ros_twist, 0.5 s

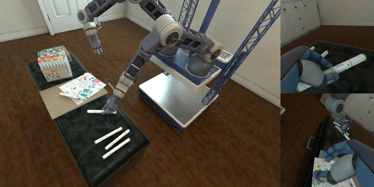R 646 -336 206, -23 -2 -97, 35 93 -10, 31, tips 13 18 105, 20 61 106, 5 61 105, -8 34 56. L 830 -20 72, 56 -31 -77, -57 -82 -8, 4, tips 13 -28 104, 13 -51 105, 5 -38 53, -9 -36 47. Camera 1004 397 717, -49 -46 -74, -75 65 10

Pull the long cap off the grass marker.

right_twist: {linear: {x: 0.057, y: 0.007, z: -0.024}, angular: {x: 0.33, y: -0.13, z: -0.61}}
right_gripper: {position: 0.031}
right_thumb: {thumb_x: 0.000, thumb_y: 0.000, thumb_z: 0.000}
right_index: {index_x: 0.000, index_y: 0.000, index_z: 0.000}
right_middle: {middle_x: 0.000, middle_y: 0.000, middle_z: 0.000}
right_ring: {ring_x: 0.000, ring_y: 0.000, ring_z: 0.000}
left_twist: {linear: {x: -0.015, y: -0.098, z: 0.024}, angular: {x: 0.08, y: -0.13, z: -0.54}}
left_gripper: {position: 0.000}
left_thumb: {thumb_x: 0.000, thumb_y: 0.000, thumb_z: 0.000}
left_index: {index_x: 0.000, index_y: 0.000, index_z: 0.000}
left_middle: {middle_x: 0.000, middle_y: 0.000, middle_z: 0.000}
left_ring: {ring_x: 0.000, ring_y: 0.000, ring_z: 0.000}
